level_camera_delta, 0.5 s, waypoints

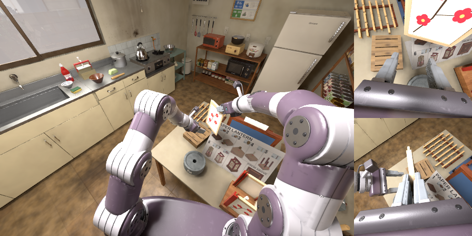R 225 440 503, -28 71 65, 92 0 39, 11. L 141 614 522, 63 71 32, 46 -1 -89, 59. Base. Camera 1668, 0 71 70, 100 0 0

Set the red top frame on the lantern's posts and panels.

R498500500500500500489 L499500500 B498491471
